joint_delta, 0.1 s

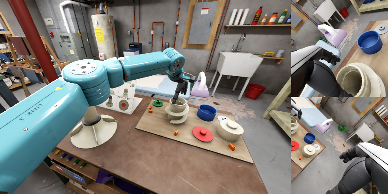R joints 152 65 -75 97 99 -115 35, 397 -368 421, 0 0 -100, 100 0 0, 96, tips 15 -12 123, 21 106 124, 4 106 125. L joints 115 6 -97 52 86 -60 30, 699 11 151, -1 0 -100, -94 35 1, 96, tips 15 12 123, 23 -104 125, 6 -106 126. Torso joints 207. Base. Head 18 32. Camera 197 28 443, 81 26 -53, 31 -95 0

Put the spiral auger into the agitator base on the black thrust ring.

L498504496508493504509500t500500500i500498499m500500500
